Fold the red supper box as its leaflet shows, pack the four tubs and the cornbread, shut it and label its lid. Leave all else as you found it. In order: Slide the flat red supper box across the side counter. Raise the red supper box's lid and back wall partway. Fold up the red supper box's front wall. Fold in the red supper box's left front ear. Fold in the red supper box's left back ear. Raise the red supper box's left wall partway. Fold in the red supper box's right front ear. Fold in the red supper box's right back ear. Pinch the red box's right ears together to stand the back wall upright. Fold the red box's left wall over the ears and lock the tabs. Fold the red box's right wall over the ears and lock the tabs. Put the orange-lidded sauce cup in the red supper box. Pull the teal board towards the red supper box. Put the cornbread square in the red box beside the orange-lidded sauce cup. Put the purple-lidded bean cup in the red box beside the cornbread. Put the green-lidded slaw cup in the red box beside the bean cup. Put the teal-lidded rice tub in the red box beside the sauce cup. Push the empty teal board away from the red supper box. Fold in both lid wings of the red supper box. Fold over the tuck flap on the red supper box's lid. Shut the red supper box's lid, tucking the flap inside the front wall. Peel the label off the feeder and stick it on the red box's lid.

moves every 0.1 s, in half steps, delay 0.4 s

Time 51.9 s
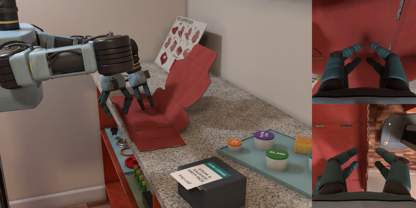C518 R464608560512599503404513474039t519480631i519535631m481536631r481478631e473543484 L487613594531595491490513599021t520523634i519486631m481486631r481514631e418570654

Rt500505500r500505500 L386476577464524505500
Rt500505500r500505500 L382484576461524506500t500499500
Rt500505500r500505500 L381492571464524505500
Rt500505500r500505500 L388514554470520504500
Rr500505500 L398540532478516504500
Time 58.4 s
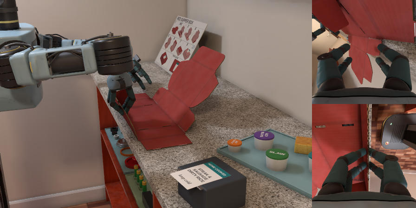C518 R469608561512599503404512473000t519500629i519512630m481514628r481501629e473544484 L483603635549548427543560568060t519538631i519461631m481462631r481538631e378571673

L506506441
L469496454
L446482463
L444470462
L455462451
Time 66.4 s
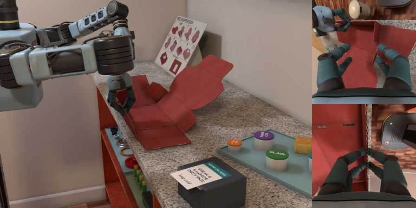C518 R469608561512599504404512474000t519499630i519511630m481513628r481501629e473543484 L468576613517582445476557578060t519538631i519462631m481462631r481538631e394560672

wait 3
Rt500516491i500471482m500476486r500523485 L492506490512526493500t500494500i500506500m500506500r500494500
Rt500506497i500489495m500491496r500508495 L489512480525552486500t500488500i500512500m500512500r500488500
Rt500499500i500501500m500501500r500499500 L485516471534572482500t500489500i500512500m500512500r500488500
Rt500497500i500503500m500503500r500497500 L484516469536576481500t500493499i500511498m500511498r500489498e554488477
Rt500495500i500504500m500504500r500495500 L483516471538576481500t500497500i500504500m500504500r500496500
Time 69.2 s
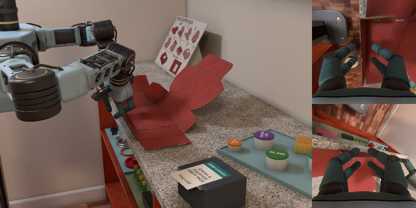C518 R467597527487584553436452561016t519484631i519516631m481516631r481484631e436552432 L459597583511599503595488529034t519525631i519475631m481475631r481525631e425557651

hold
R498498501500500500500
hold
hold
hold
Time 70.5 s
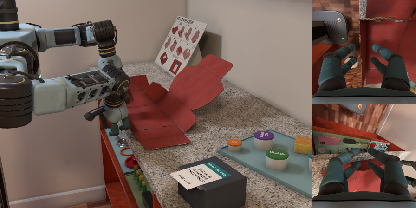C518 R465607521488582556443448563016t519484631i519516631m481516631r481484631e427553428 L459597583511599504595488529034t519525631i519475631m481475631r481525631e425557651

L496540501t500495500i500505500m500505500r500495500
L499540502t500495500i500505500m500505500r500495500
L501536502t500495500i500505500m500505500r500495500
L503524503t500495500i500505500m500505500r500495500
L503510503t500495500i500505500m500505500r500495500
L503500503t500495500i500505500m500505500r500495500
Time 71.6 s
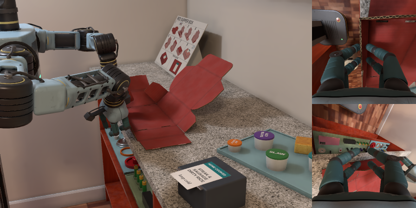C518 R465607521488582556443448563016t519484631i519516631m481516631r481484631e427553428 L459608583511599504595488530007t519511631i519487631m481488631r481513631e424562651

R522538549500498500500 Lt500484491i500524486m500524486r500478487
R535534540e566504532 Lt500476484i500535474m500535474r500467475
R551520526 Lt500475482i500537471m500537471r500465472
R562508515498502501500 Lt500476484r500466474
R568496518498506508500 Lr500467474
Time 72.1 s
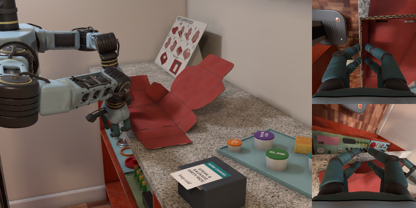C518 R466610524488582556443448563016t519484631i519516631m481516631r481484631e431554430 L460608584511599504595488530000t519507631i519491632m481491631r481507631e424562651

R564490532496512514500 Lm500536472
R553488550495514517500 L497500503500500500500t500477485m500535473r500465473
R541486563493516517500m500499500 Lm500533474
R531488570494514515500e564492563
R522490572494514515500e555494563
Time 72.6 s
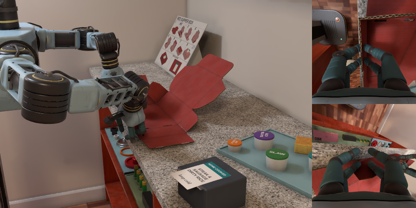C518 R477614530486582556444447564016t519484631i519516631m481517631r481484631e444555437 L461608584511599504595488530000t519504629i519492631m481494630r481506630e424561651

R505492572494514515500e548492559
R487496571494514515500e539498554
R462502562495510509500i500506502 Li500537471m500533475r500463471
R450504548498506506500i500507502
R457504528i500506502
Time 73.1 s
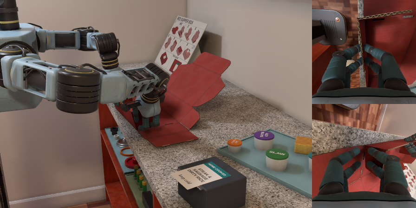C518 R487612544480582554459443571015t519484631i519515631m481515631r481484631e458555450 L461608584511599504594488531000t519504629i519492631m481495630r481508630e424561651

hold
Ri500503501
Lm500534473r500465473
hold
R502498499t500494500i500509500m500507500r500493500
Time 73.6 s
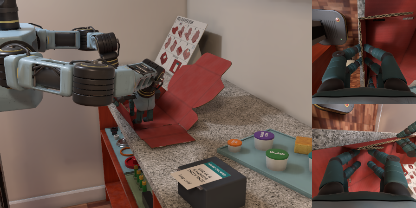C518 R481612556478582553468443576017t519484631i519516631m481516631r481484631e464554458 L460608584511599504595488530000t519505630i519492630m481494630r481507630e424561651

R524492488501496498500t500482500i500523499m500519500r500481500
R545488471501490496500t500479500i500529498m500521500r500479500
R544492446503486488500i500526497
R528498429507484483500i500518497
R509500420512486478500i500508499
R503498422518486480500i500501500
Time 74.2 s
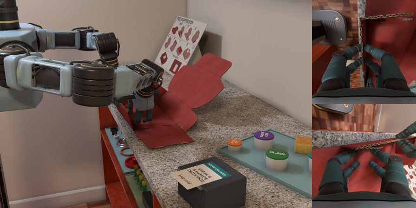C518 R482612556477582553468442575032t519477631i519525631m481522631r481478631e464555458 L460608584511599504595488530000t519505630i519492630m481494630r481506630e424561651

R525484438529490479500i500497501
R557468459541494478500i500494501
R580458474548496478500i500491502e482504483 Lt500477486
R590456481549496480500i500491501
R594462488546498482500i500493501
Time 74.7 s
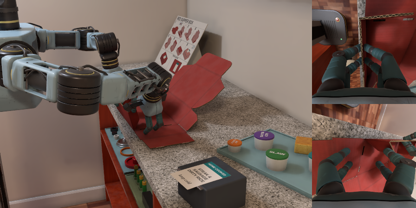C518 R488611541481580556453442567073t519462631i519550629m481538631r481463631e456556447 L460608584511599504595488530000t519505630i519492630m481494630r481506630e424561651

R596474499542498482500
R594494513530500488500
R592510529519500491500
R583524545
R572530557e552540591
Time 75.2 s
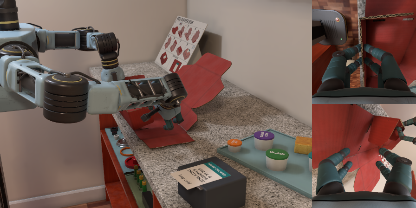C518 R505602534489559580440432542063t519462631i519540631m481538631r481462631e452558443 L461608584511599504595488530000t519505630i519492630m481494630r481506630e424561651

R542530567e539538579
R514524572
R486518567
R469514552
R452502524
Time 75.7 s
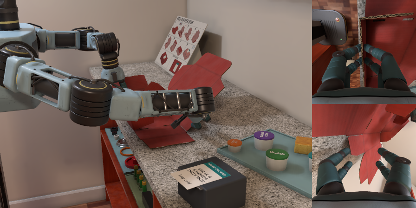C518 R526604540492547588435430531061t519462631i519538631m481538631r481462631e463565458 L461608584511599504595488530000t519505630i519492630m481494630r481506630e424561651

R441490496
R437474489
R438464498
R441458517t499501500
R447462533e495480486
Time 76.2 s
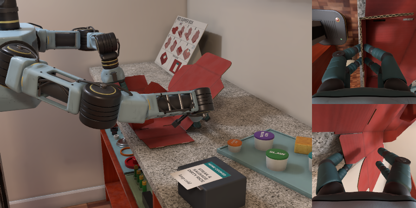C518 R524608553493547588435431532061t519461631i519538631m481538631r481462631e465569464 L461608584511599504595488530000t519505630i519492630m481494630r481506630e424561651

R454472548t500503501e506482502
R461484558
R472498565
R484510568
R496522567t500500499
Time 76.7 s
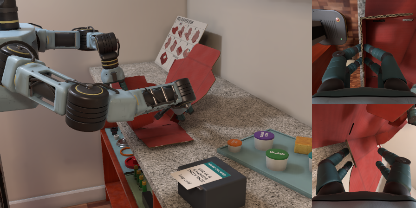C518 R512601554493547588435431532062t518460631i519538631m481538631r481462631e460566454 L460608584511599504595488530000t519505630i519493630m481494630r481506630e424561651

R505530559t500499499r500503500
R506524539 Lt499478486i500537470
Rt500499500r500502501
hold
hold
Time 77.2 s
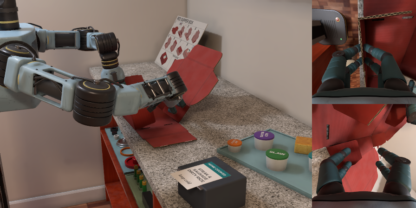C518 R507601568492547588435431532059t519463631i519538631m481538631r481461631e464566460 L460608584511599504594488531000t519504630i519492630m481495630r481507630e424561651

hold
Rr500499500 L498500499
Rt500512500i500488500m500488500r500512500
hold
Rt500512500i500488500m500488500r500511500
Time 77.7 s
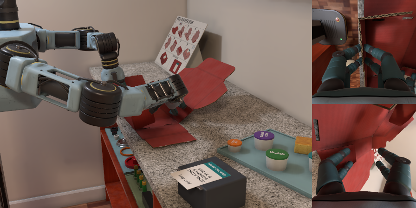C518 R508605573493547588435431532061t519462631i519538631m481538631r481464632e465568464 L461608584511599504594488531000t518505630i519492630m481494630r481507630e424561651

Rt500505500i500495500m500494500r500506499
Rt500501500m500499500r500502499
Rt500505499i500492498m500492498r500509498
R499488489499500504500t500509498i500485496m500485496r500515496
R501470467500498508500t500512496i500482494m500482494r500518494
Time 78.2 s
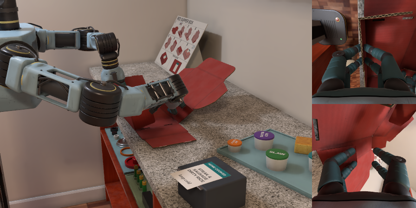C518 R508605573493547588435431532036t519474631i519527631m481526631r481475632e465568464 L461608584511599504594488531000t518505630i519492630m481494630r481507630e424561651

R507462444499498510500t500497501i500503501m500504501r500493502
R515472429r500488503e484486467
R519476431484504504500e491468473
R520470441460510504500e503440488
R513456460435516503500e518412511
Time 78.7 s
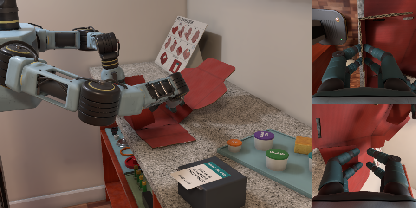C518 R508602569491547588438429532011t519485628i519512627m481511627r481491627e465567463 L461608584511599504594488531000t518505630i519492630m481494630r481507630e424561651

R508450477420522503500
R503456490412526503500
R499468502408528502500 Lt500478487i500538469r500464472
R495484511406526501500
R493498519406526501500e528428657
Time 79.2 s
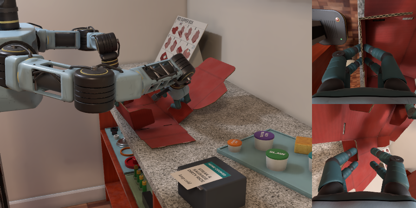C518 R512595556494568573443437553030t519477631i519522631m481523631r481477631e464557458 L461608584511599504594488531000t518505630i519492630m481494630r481507630e424561651

R493502519423522502500
R494500513452514500500
hold
hold
hold
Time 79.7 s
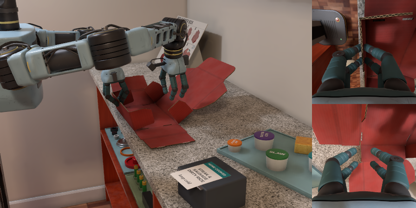C518 R512591556499599514459487590030t519477631i519523631m481523631r481477631e471539480 L461608584511599504594488531000t519505630i519493630m481494630r481507630e424561651

hold
hold
R496520499
R497540495500502500500
R498554493500504500500
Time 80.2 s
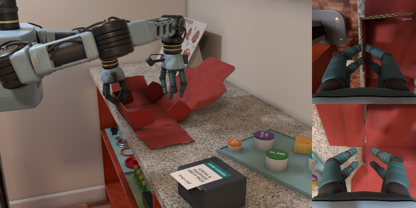C518 R512591557500600500463500593030t519477631i519523631m481523631r481477631e472535491 L460608584511599504594488530000t519505630i519493630m481494630r481507630e424561651

R500552494
R499536496
hold
hold
hold
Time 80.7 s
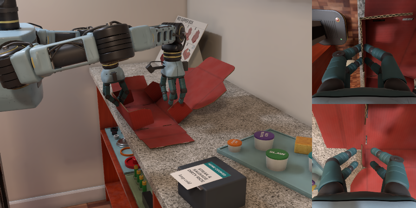C518 R512598556500600500464500593030t519477631i519523631m481523631r481477631e472538491 L461608584511599504594488530000t519505630i519493630m481494630r481507630e424561651

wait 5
Rm500492501r500508501
Rm500485495r500515495
Rm500485495r500515495
Rm500485494r500515494
Rm500486493r500514493
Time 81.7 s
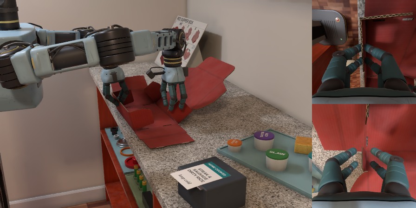C518 R512602556500600500465500594030t519477631i519523631m481523631r481477631e473540490 L461608584511599504594488530000t519505630i519493630m481494630r481507630e424561651

Rm500486492r500514492
Rm500486492r500514492
hold
hold
R483500495 L502498501496498507500
R469502492 L506498502494496515500
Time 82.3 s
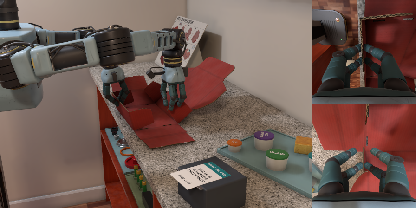C518 R512602556500600500465500593030t519477631i519523631m481507626r481493626e473540490 L461608584511599504594488530000t519505630i519493630m481494630r481507630e424561651

R459504489 L510498503493496519500
R459508489e496496476 L509500505492496521500
R461512490e496492482 L509500505492496521500
R464514488e497500481 L509500505493494519500
R464520488e498504483 L505500504496496514500
R466524489
R468526489
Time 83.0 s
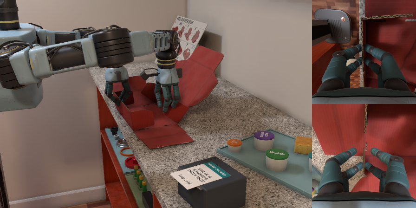C518 R506603554501600500465500594030t519477631i519523631m481507626r481493626e472539486 L462608584501600500595499533000t519505630i519493630m481494630r481506630e424562650

R472528490
R481520493
hold
hold
hold
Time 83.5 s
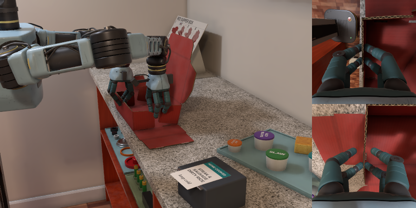C518 R498607552501600500465500594030t519477631i519523631m481507626r481493626e471539481 L463608585491600497594509534000t518505630i519493630m481493630r481506630e425562649

Rt500515500i500491501 Li500537469m500535472r500466473
Rt500520496i500485495
Rt500520495i500485495
Rt500516494i500485494
Rt500513494i500486493
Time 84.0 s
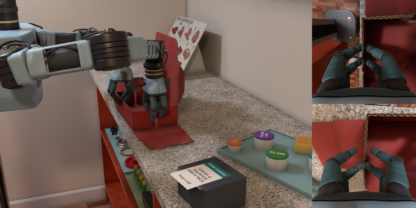C518 R496610551500600500465500594029t519477631i519522631m481507626r481493626e471540480 L463608585492600497594509534000t518505630i519493630m481493630r481506630e425562649

Rt500519490
Rt500521487
hold
hold
Lt500484491i500528480m500527482r500474483
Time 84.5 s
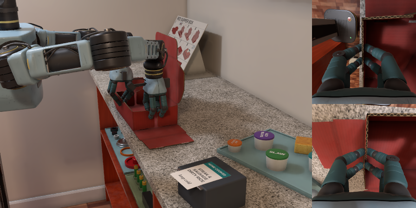C518 R496610551500600500465500593000t519497628i519511628m481507626r481493626e471540480 L463608585492600497594509534000t518505630i519493630m481493630r481506630e425562649

Lt500495498i500509496m500509496r500492496
Lt500501500i500499500m500499500r500501500
Lt500503500i500497500m500497500r500503500
Lt500506500i500495500m500495500r500505500
L498500499t500520500i500481500m500481500r500519500
Lt500529500i500470500m500470500r500530501
Li500476500m500476500r500525500
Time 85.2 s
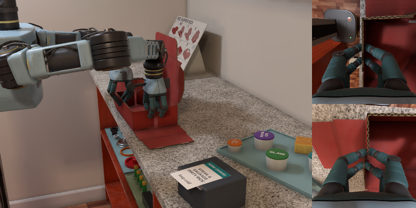C518 R496610551500600500464500593000t519501627i519515629m481507626r481493626e471540480 L463608585492600497593509534000t518507631i519492631m481492631r481507630e425562649

R498500499500502500500 Li500487500r500515500
Lt500504500i500495500m500495500
hold
hold
hold
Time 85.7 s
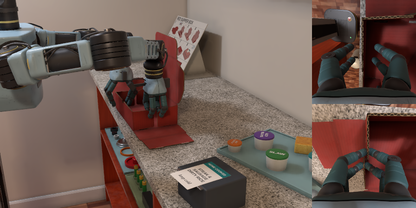C518 R496610551500600500464500593000t519501627i519515629m481507626r481493626e471540480 L463608585491600497593509535051t518534631i519467631m481467631r481532631e425562649

hold
L498490499
L501460502
L502430509498494499500
L500418529493476502500
L494424552486454507500
R498500501 L488442575478434511500e439490564
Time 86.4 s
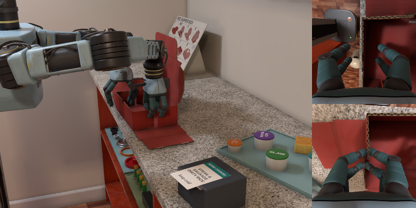C518 R496610551500600500465500594000t519501627i519515629m481507626r481493626e471540480 L463607585491600497593509535060t518538631i519462631m481462631r481538631e425562649

L482458588476424512500e422496572
L481468594474418512500e410500571
L480472596474416512500e401500566
L481472594474416514500
L481472594474416514500
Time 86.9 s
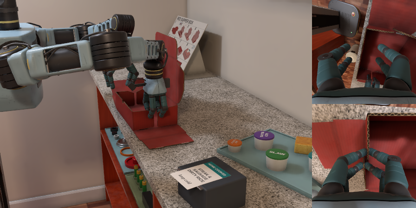C518 R496610551500600500465500594000t519501627i519515629m481507626r481493626e471540480 L463592593491599487582515555060t518538631i519462631m481462631r481538631e420558656

L481472594474418514500
L480476596474418512500
L479488606474422512500
L483504616472428511500
L488532619474448505500
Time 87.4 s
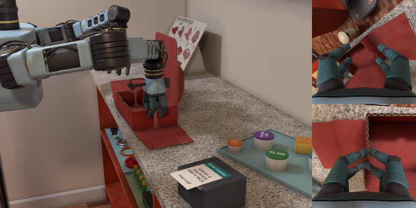C518 R496610551500600500465500594000t519501627i519515629m481507626r481493626e471540480 L459585614498593463531536588060t518538631i519462631m481462631r481538631e397557671

L494558614477470500500
L499580601482486497500
L503592580485496496500
L506600539
L509596505
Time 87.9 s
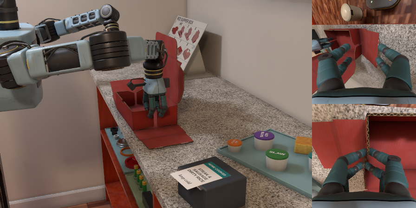C518 R496610551500600500465500594000t519501627i519515629m481507626r481493626e471540480 L456584638517583447476556580060t518538631i519462631m481462631r481538631e372555676

L506566487
hold
hold
hold
L499498496500500500500
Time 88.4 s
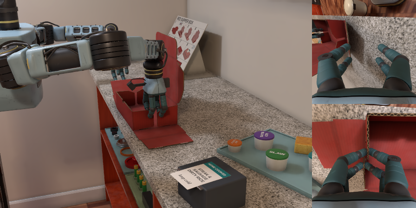C518 R496610551500600500465500594000t519502627i519515629m481507626r481493626e471540480 L457604653522576439473565571060t518538631i519462631m481462631r481538631e369559675

hold
R499502498 L503498490
R499504498 L512494470
R499508498 L525488447500502500500e525502501
L531476432500504500500
L531466432
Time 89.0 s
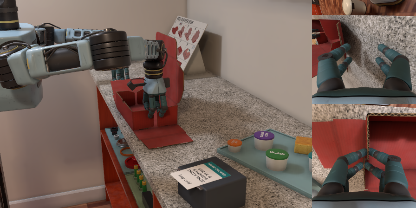C518 R496610551500600500465500594000t519502627i519515629m481507626r481493626e471540480 L458608652522577440473564572060t518538631i519462631m481462631r481538631e370559675

L527458433
L524452436
L522454434
L523460430
L524470426
